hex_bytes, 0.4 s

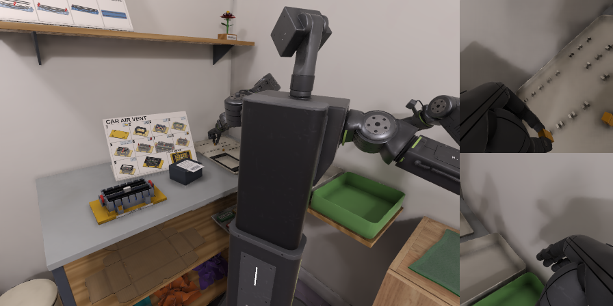R 578 271 802, -50 85 16, 33 2 94, 81, tips 13 -10 103, 18 89 104, 3 90 105, -11 90 102, -24 88 86. L -70 499 1303, -6 100 6, 66 9 -74, 1, tips 12 -29 105, 13 -49 106, 6 -37 54, -8 -35 49, -18 -34 44. Base. Camera 578, 1 40 92, 100 -4 0

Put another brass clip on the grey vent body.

8008008008008008000008008008008008008008008008008008008008008008003F391F5FB6EE7A64F3FFF800800800800800800800800800800800800800800800800800800
